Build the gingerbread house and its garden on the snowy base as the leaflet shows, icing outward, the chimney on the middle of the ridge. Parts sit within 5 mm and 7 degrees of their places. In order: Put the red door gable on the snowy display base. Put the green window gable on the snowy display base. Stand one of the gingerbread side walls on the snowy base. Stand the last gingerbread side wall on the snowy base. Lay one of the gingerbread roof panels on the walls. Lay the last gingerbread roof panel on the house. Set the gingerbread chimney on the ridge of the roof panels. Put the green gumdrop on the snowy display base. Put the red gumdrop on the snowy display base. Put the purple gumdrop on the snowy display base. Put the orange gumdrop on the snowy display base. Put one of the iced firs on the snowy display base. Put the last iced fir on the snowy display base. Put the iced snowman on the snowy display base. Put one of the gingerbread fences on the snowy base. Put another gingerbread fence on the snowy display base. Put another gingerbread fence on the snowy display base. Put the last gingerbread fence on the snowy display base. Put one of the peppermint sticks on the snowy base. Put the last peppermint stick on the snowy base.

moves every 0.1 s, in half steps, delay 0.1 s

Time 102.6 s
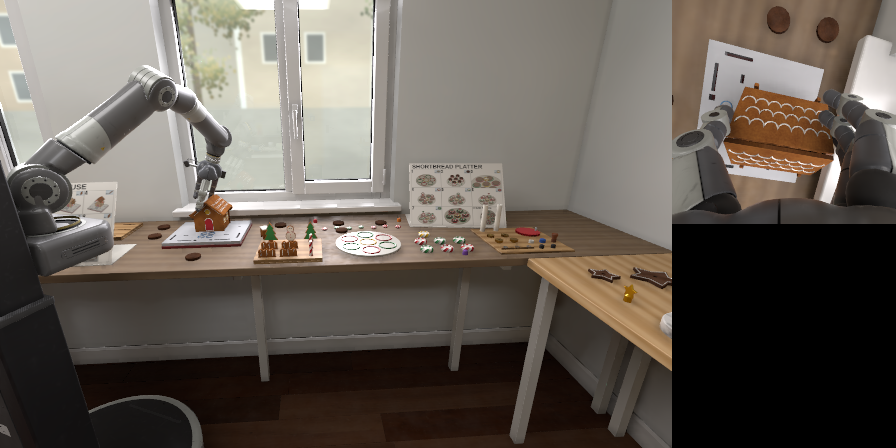C519 R353590594463593497475493597120t500417676i530560679m500560679r470583677e368485507

Rt500490500i500523500m500522500r500512499
Rt500484495i500525498m500525498r500519492
Rt500485494i500522495m500522495r500518490
Rt500491495i500517494m500517494r500509493
Rr500501499
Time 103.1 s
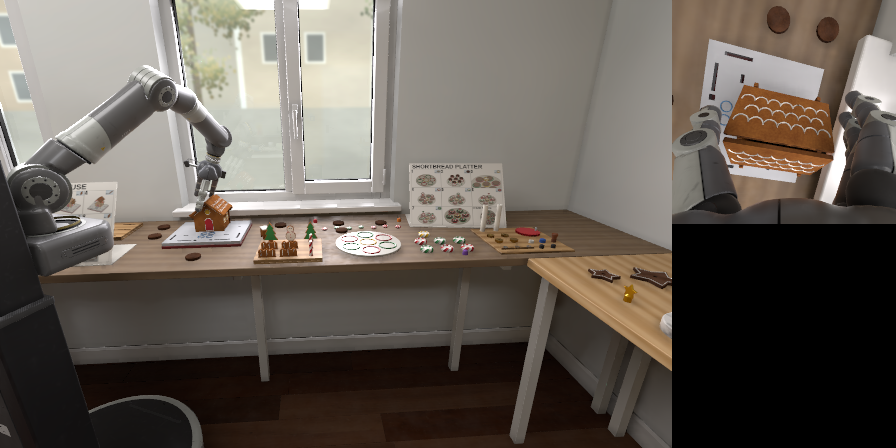C519 R353590594463593497475493597152t500401672i530591676m500591676r470604670e368485507

Rm500506498r500496503
Rt500499500r500495504
hold
R502498499
R504492499
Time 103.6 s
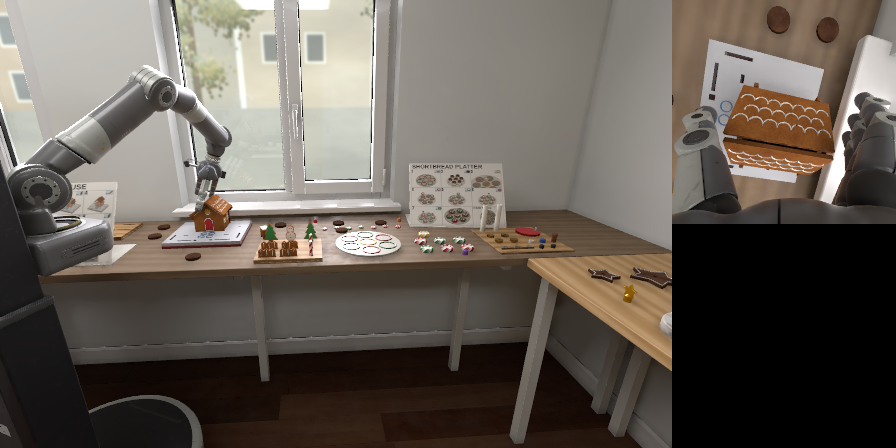C519 R354590594463593497475493597152t500398671i530599673m500600673r470600673e368485507

R506482500
R509472501
R509464501
R509458501
R506460500
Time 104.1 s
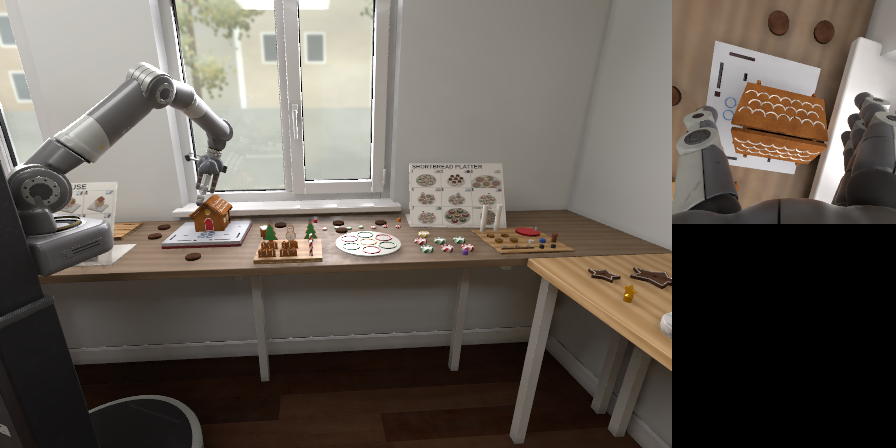C519 R356582595463593497475493597152t500398671i530599673m500600673r470600673e366482505

R502470499
R500482500
hold
hold
hold
hold
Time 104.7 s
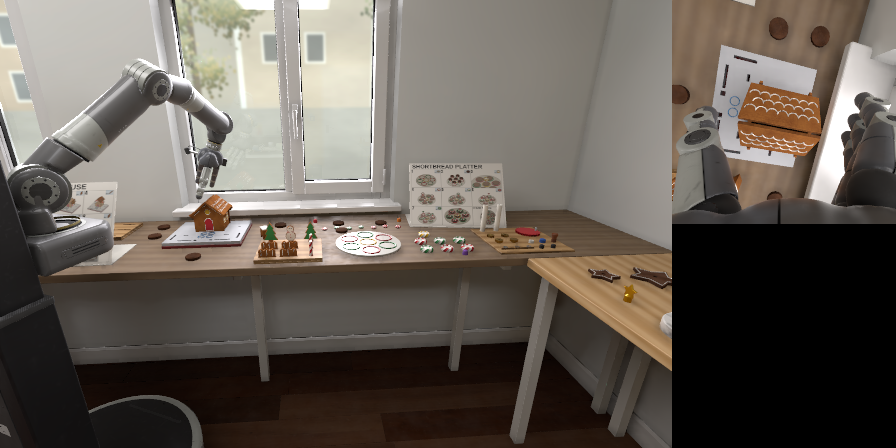C519 R356577594463593497475493597152t500398671i530599673m500600673r470600673e366481504

hold
Rt500501501i500505498m500498501r500504498
Rt500504502i500513493m500496502r500513493
Rt500507504i500515491m500493504r500515491
Rt500508504i500516489m500493504r500516489
Ri500511492
Ri500507495m500497502r500506496
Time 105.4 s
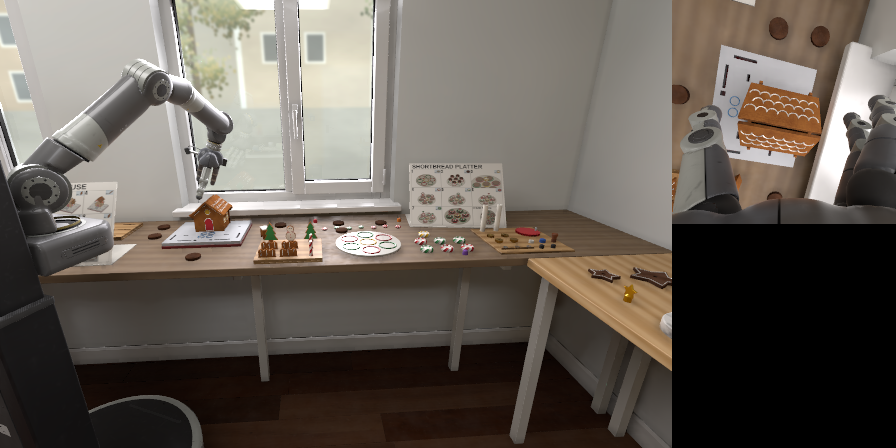C519 R356577594463593497475493597152t500404674i530615664m500594677r470615664e366481504

Ri500504497r500503498
Ri500504497r500503498
Rt500505500m500495500r500504497
Rt500513501m500488500r500503498
Rt500512500
Rt500510499m500490499
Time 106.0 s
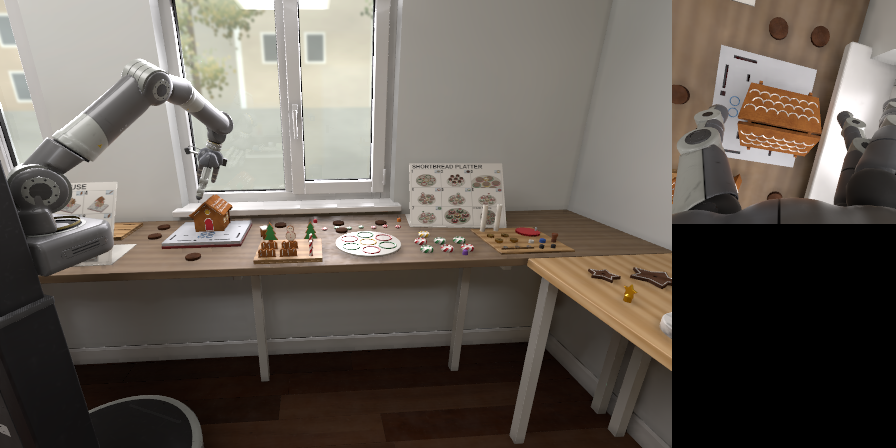C519 R356577594463593497475493597143t500416677i530625657m500582679r470625656e366481504

Rt500507499m500490499
Rt500507500m500489500
Rt500507500m500488500
Rt500507500m500488500
Rt500507500m500488500
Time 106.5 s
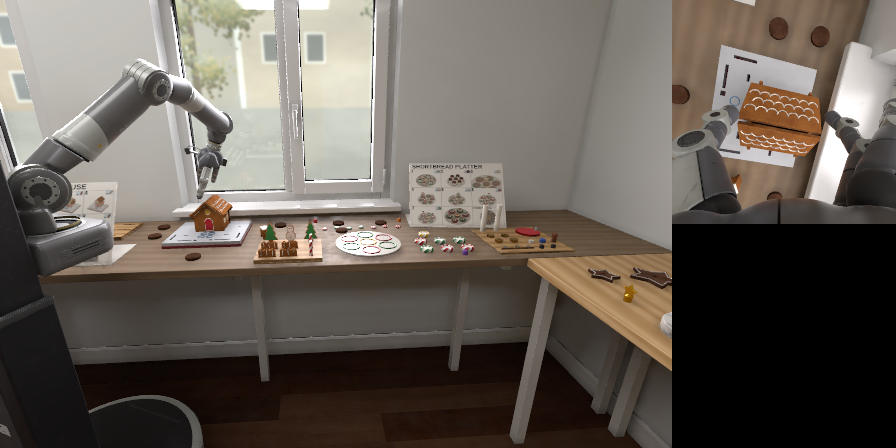C519 R356577594463593497475493597117t500427676i530625657m500567678r470625657e366481504

Rt500507500m500488500
Rt500508500m500488500
Rt500509500m500488500
Rt500510500m500488500
Rt500510500m500488500
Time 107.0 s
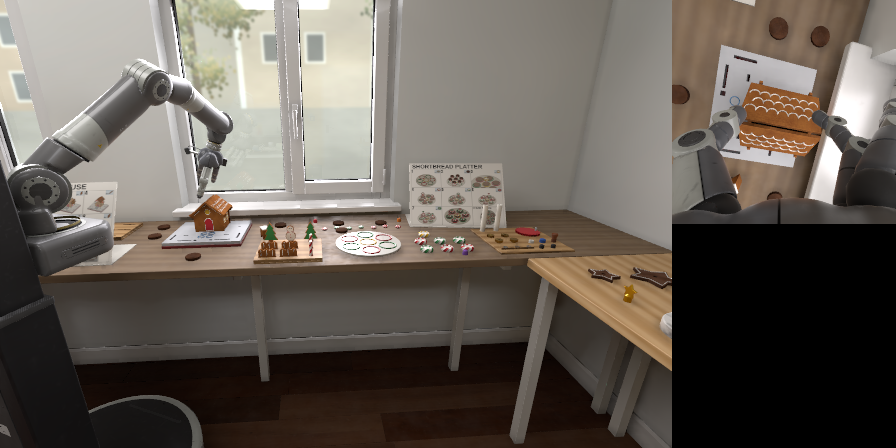C519 R356577594463593497475493597085t500438676i530625657m500546678r470625657e366481504

Rt500510500m500495500
Rt500509500m500495500
Rt500511500m500496500
Rt500512500
Rt500512500
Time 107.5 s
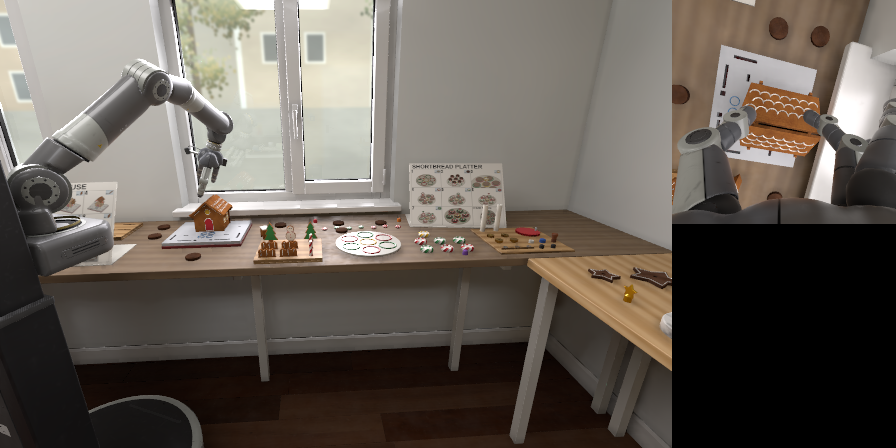C519 R356577594463593497475493597060t500453676i530625657m500536678r470625657e366481504

Rt500501499m500496499
Rt500504499i500496504m500490498r500497502
Ri500500501m500498500r500499500
Rt500507499i500497502m500495499r500499501
Rt500503500i500501499m500506501r500503498
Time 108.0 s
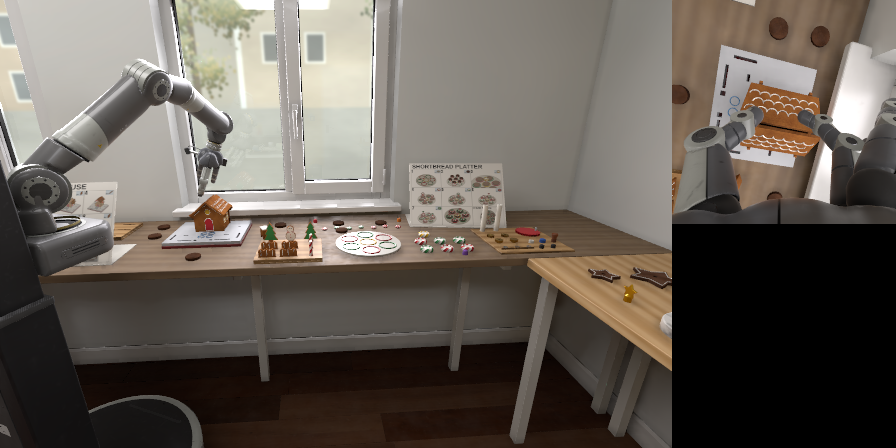C519 R356577594463593497475493597046t500460676i530623658m500529677r470622659e366481504

Ri500503497m500505501
Ri500505496
Ri500505496
R502500499i500503497
R511502496499504498500
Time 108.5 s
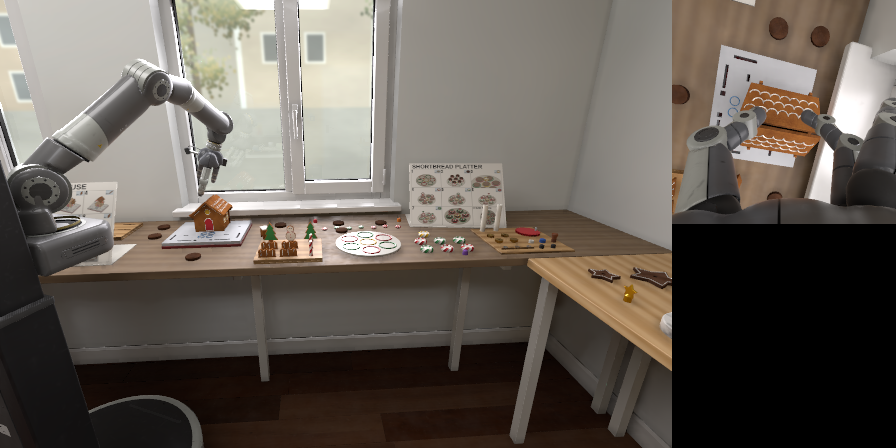C519 R356577594463593497475493597048t500463675i530624658m500534678r470624657e366481504

R525504492501512496500
R546508486502522493500i500503497e509486474
R566512477501532489500e511484467
R584516474500542487500
R592520472500546485500
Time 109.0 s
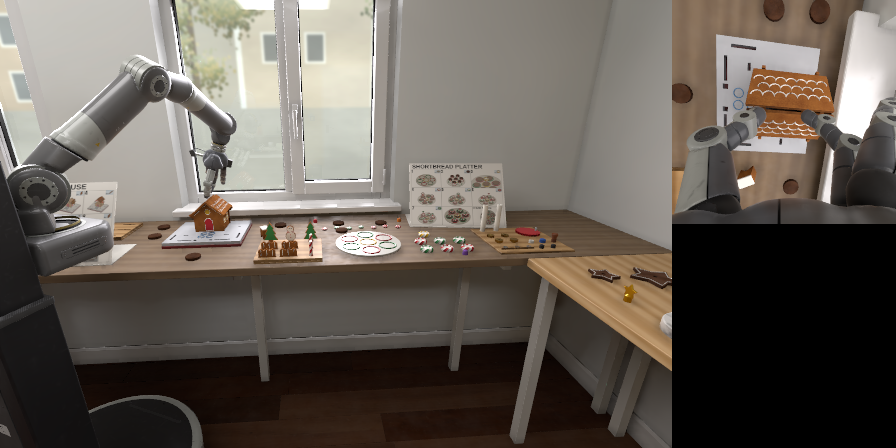C519 R366579592469595503491494599048t500463675i530622660m500534678r470624657e367478499

R596522470498546486500
R596522472498546486500
R598522472495548485500
R598518472495548485500
R597518474493546485500
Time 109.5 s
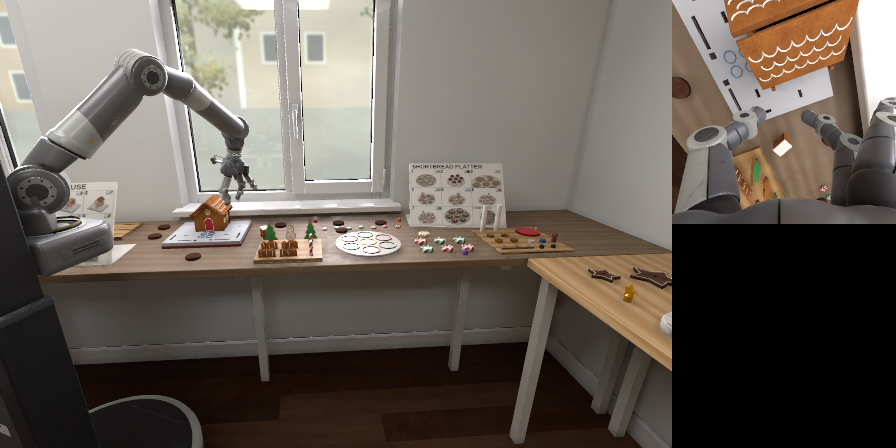C519 R396586583487598511540495592048t500463675i530622660m500534678r470624657e368475494

R597522474491546486500
R587528477491544486500
R576532481490540488500
R557540487491532492500
R537544493494522494500
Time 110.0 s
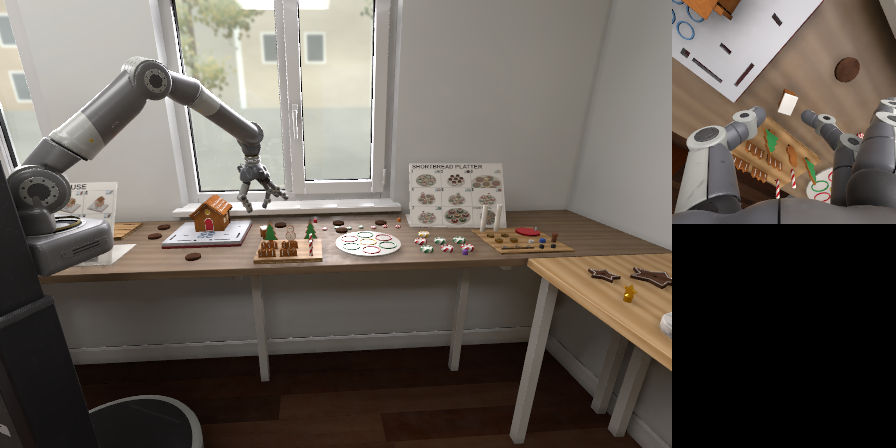C519 R420594577501600506573495568048t500463675i530622659m500534678r470624657e370482500

R518536497496512495500
R506524498
R502514499
hold
hold
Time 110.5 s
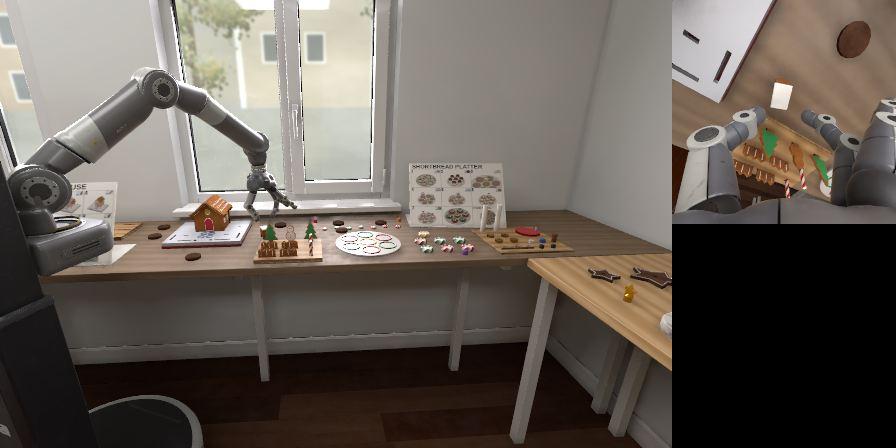C519 R425601576504600503578495562048t500463675i530622660m500534678r470624657e371485503

hold
hold
R496508501500506500500
R495518504500512500500e503506503
R492532507500518500500
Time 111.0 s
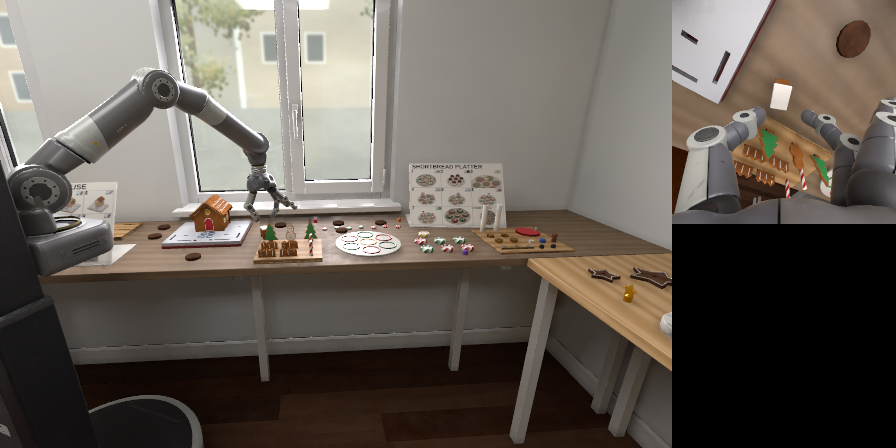C519 R424602576504600503580495559048t500463675i530622660m500534678r470624657e371486504

R492542507500522500500i500503497m500499500
R493548504500516500500t500503500i500502498m500495499r500499500
R496544501t500502500i500503497m500499500r500500499
R499534498502502499500t500502500i500503498m500496499r500501499
R500522500t500500501i500505496m500502500r500503497
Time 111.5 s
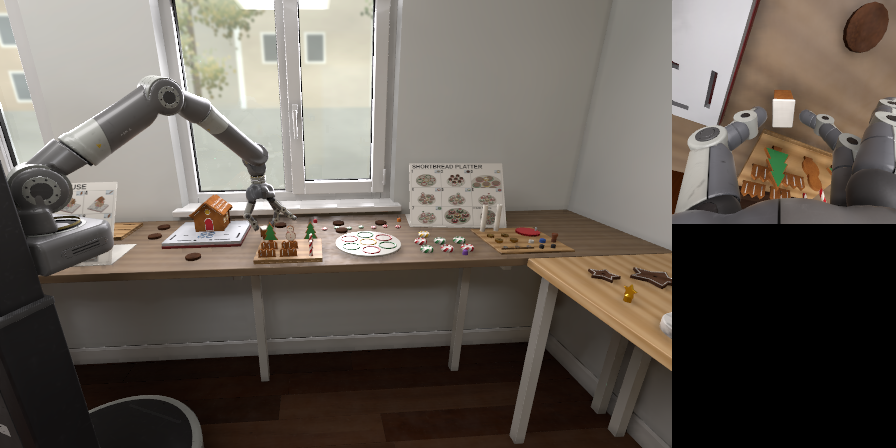C519 R423613577505600502587495549044t500465675i530621660m500531678r470621660e372490507

R498510501i500503497r500503497
R498504501r500505496
Ri500501499r500503497
Rt500505500i500502498m500497501r500505495
Rt500506499m500496500r500504496
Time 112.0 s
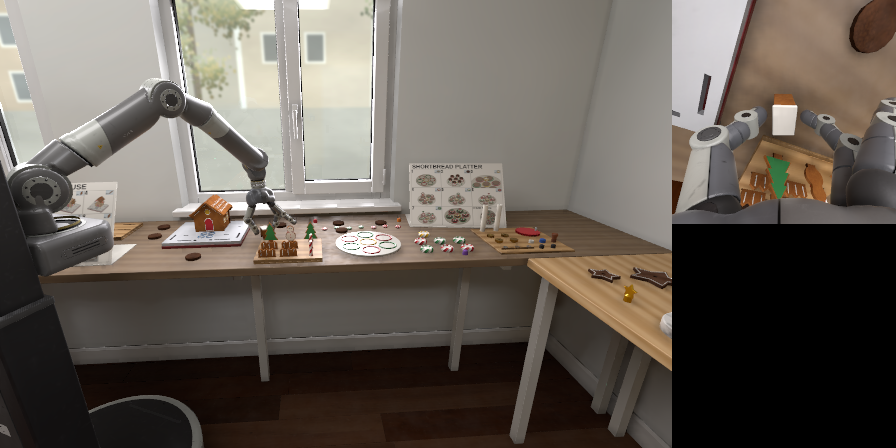C519 R422616577505600503587494548045t500464676i530622659m500533678r470621661e373491508

Rt500506499m500495500
Rt500506500m500495500
Rt500505500m500495500
Rt500505500m500495500
Rt500505500m500495500
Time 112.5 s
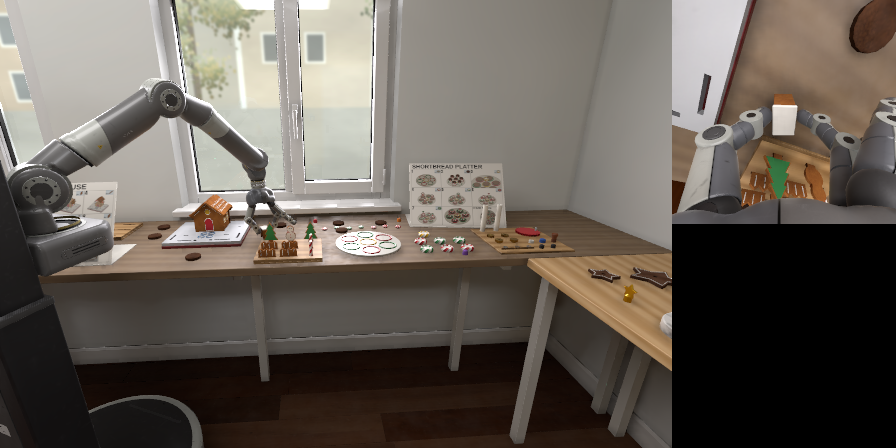C519 R422616577505600503587494548029t500473676i530622660m500526678r470620661e373491508

Rt500505500m500495500
Rt500501500m500498500
Rt500503499i500502498m500494498r500503497
Rt500506497i500498502m500490496r500499501
Rt500507497i500494505m500488496r500495504
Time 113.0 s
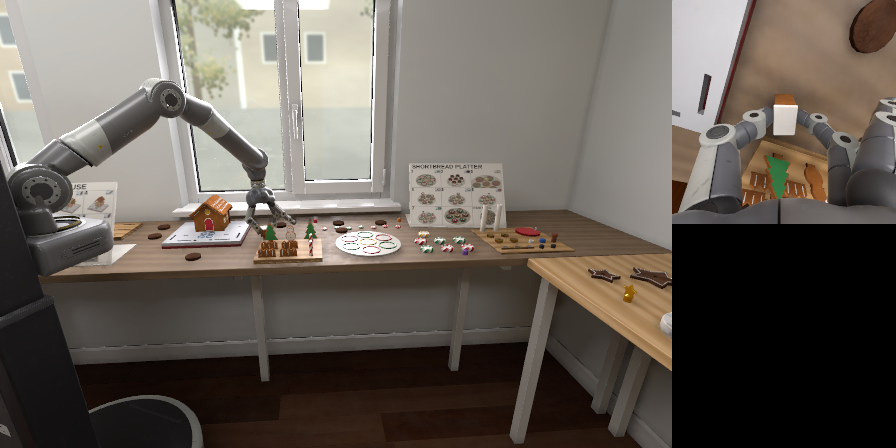C519 R422616577505600503587494548024t500476676i530620661m500523678r470618663e373491508

Rt500508497i500492506m500488496r500494505
Ri500491506r500493505
Ri500493505r500494504
Ri500492505r500495504
Ri500492505r500494504
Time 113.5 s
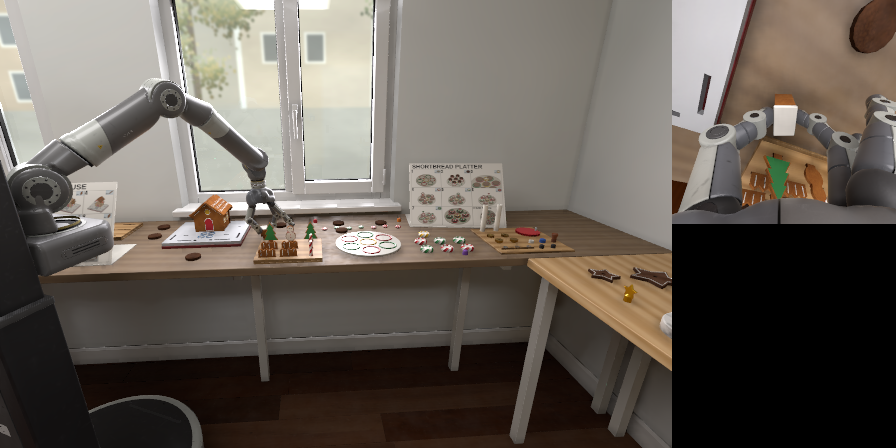C519 R422616577505600503587494548022t500476675i530610669m500522678r470610669e373491508

hold
Ri500495502
R499500498
Ri500496502
Ri500494502
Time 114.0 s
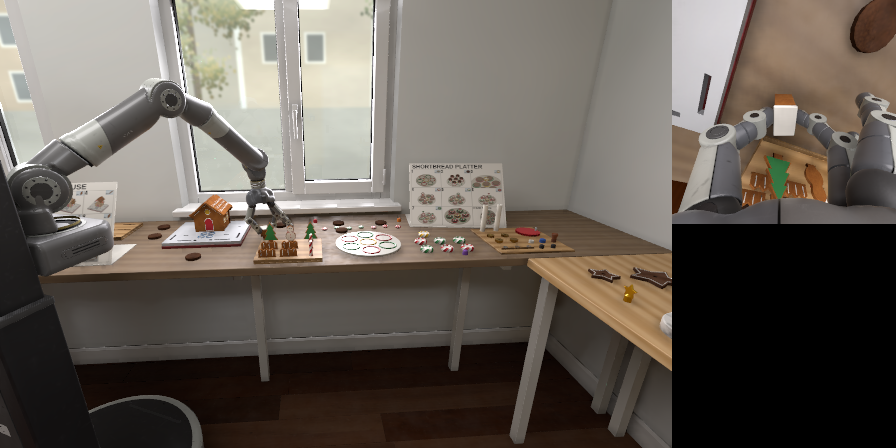C519 R422616577505600503587494548022t500476675i530600674m500522678r470605672e373491508

hold
hold
R500492500
R500482500
R496464501500498500500
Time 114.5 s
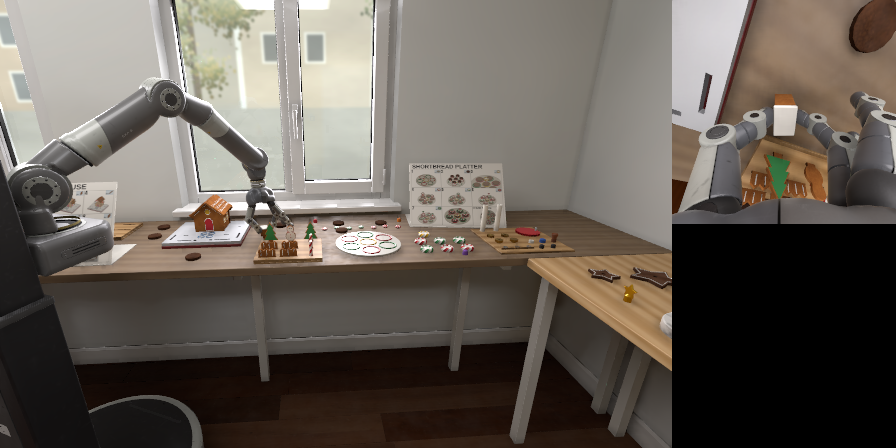C519 R422615577505600503587494548022t500476675i530594676m500522678r470605672e373491508

R492450502500494500500
R479440507500486500500
R463438509498478501500
R445442517498468501500
R429448522500460500500
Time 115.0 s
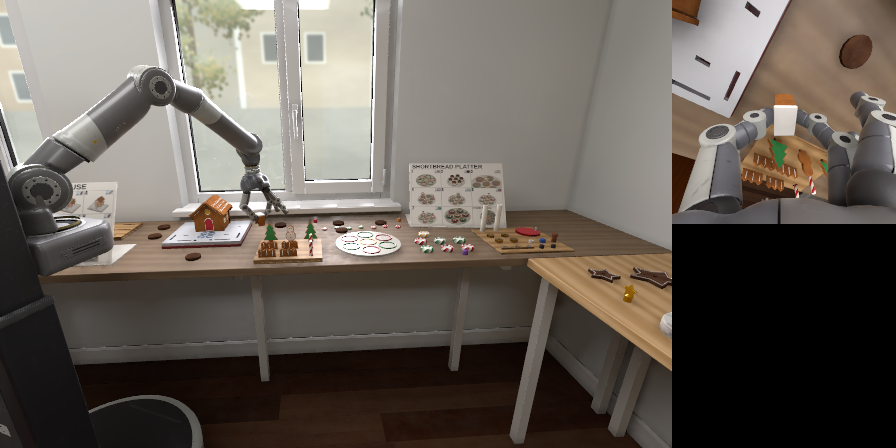C519 R414599579504600504578494563022t500476675i530594676m500522678r470605672e366481504

R424450524500458500500
R420452525498458501500
R418452525498458501500e476474489
R418452525500458500500
R419450523498460501500
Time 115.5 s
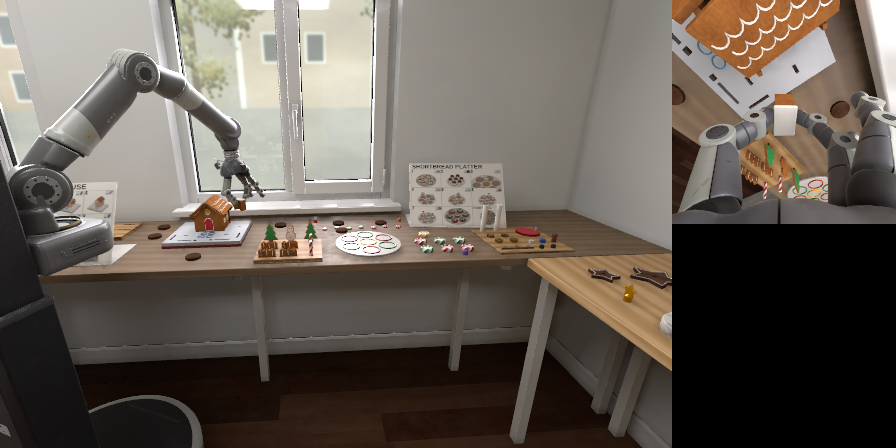C519 R392585586503600505546494589022t500476675i530594676m500522678r470605672e358472500

R420448525498460501500
R420450527501460502500
R422456524501458502500
R427464522498460501500
R436478522498464501500
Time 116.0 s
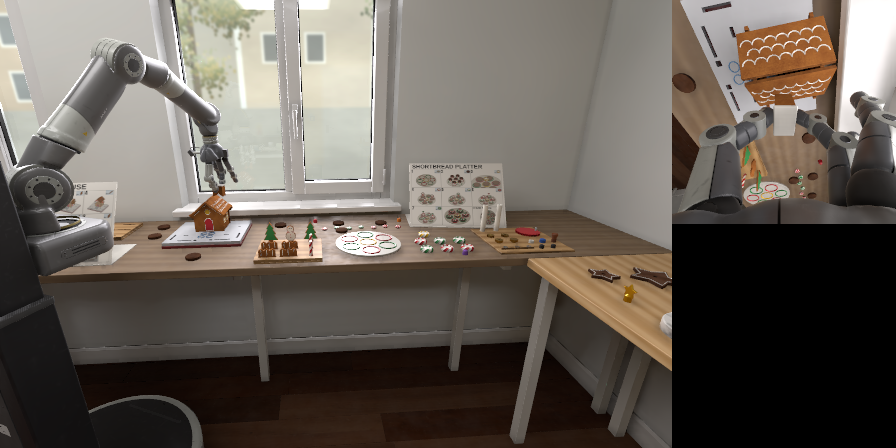C519 R372573592501600506511494599022t500476675i530594676m500522678r470605672e351468498

R451498517501472502500
R471512509500482500500
R487518504500492500500
R494518502
R497510499501500502500
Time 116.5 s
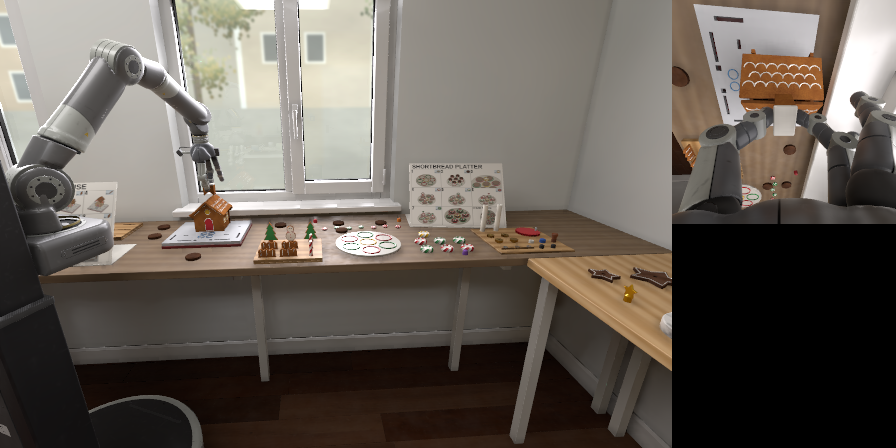C519 R362574596500600506492494600022t500476675i530594676m500522678r470605672e349468501

hold
hold
R502502499
R502504499
R502506499501500502500
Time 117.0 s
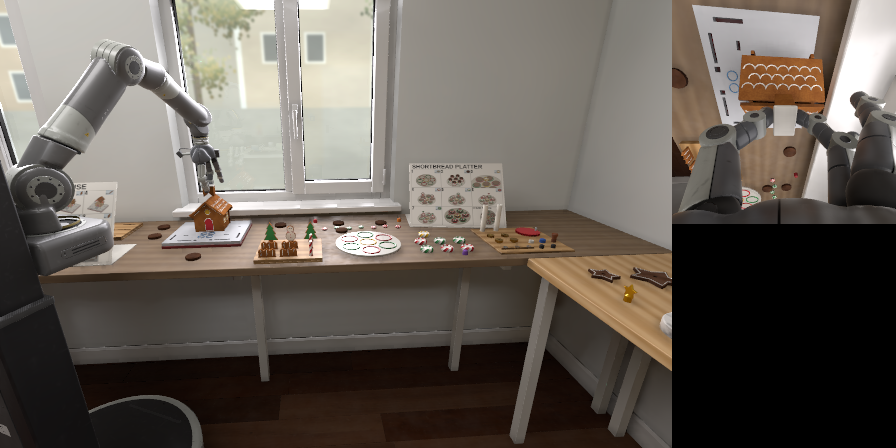C519 R362576595499600506492494599022t500476675i530594676m500522678r470605672e350469501

R502508499501502502500
R502510499501502502500
R502510499
R502510499501500502500
R500510500
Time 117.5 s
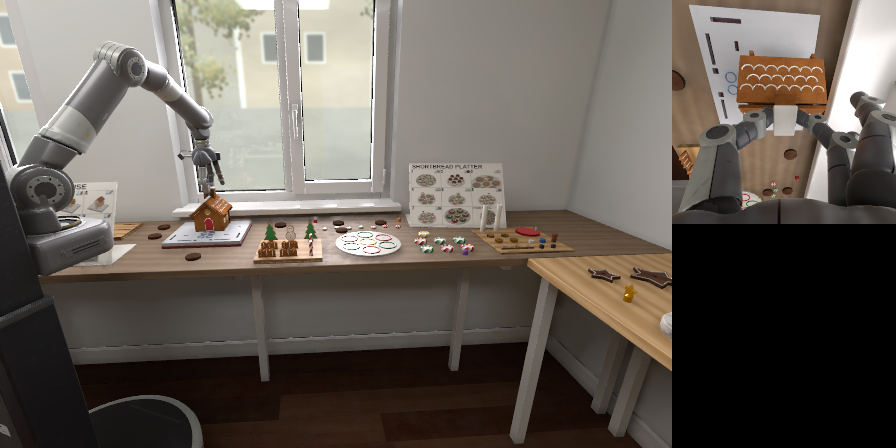C519 R362578595498600506493493600022t500476675i530594676m500522678r470605672e351469501

R500510500
R499510498
R499510498
R500508500
hold
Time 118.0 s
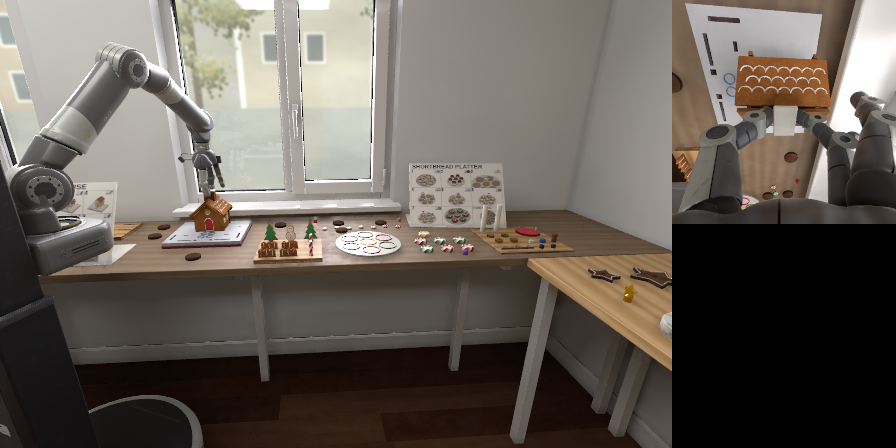C519 R362581595497600507493493600022t500477675i530594676m500522678r470605672e352470502

hold
E498500
E485497
E460491
E428483
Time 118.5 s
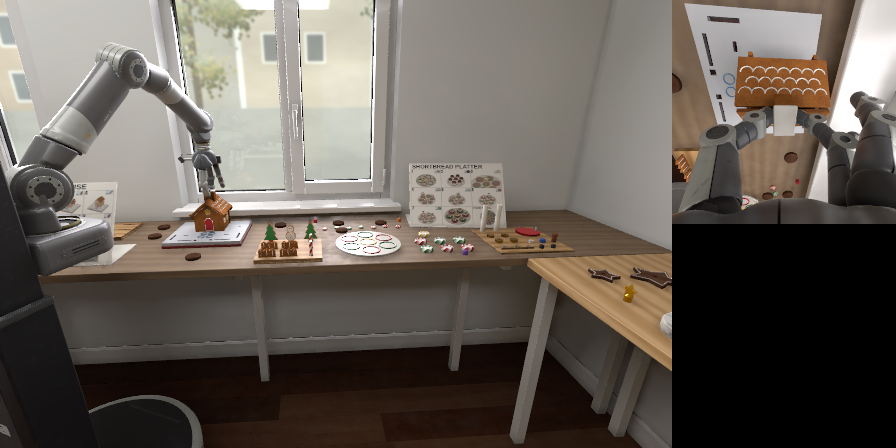C519 R362581595497600507493493600022t500477675i530594676m500522678r470605672e352470502

E397476
E373471
R500502500 E357468
E353466
E359468
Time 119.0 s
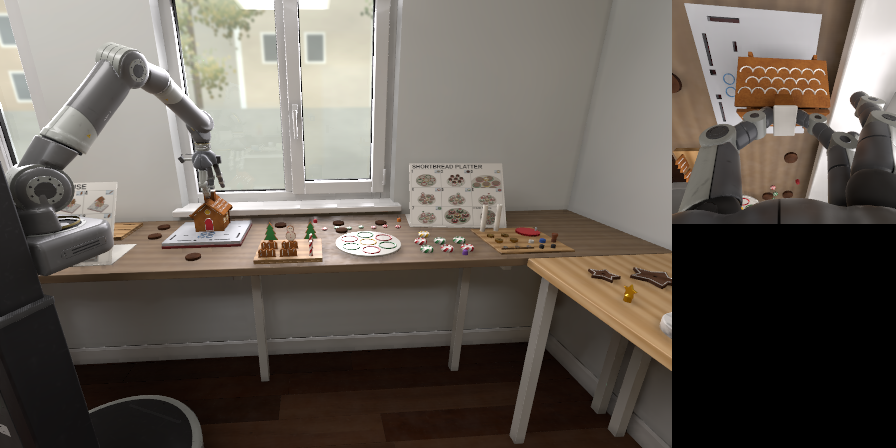C519 R362581595497600507493493600022t500477675i530594676m500522678r470605672e352470502

E375471
E401477
E434485
hold
hold
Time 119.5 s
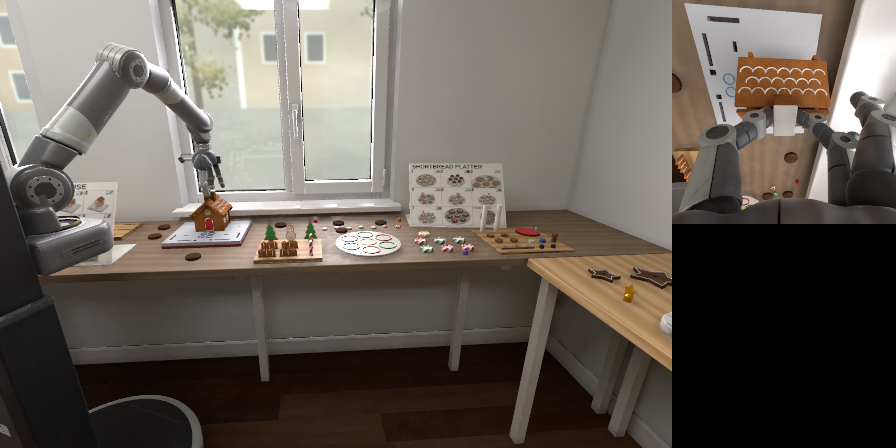C519 R362581595497600507493493600022t500477675i530594676m500522678r470605672e352470502

hold
hold
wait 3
E504500
E518500
E539501
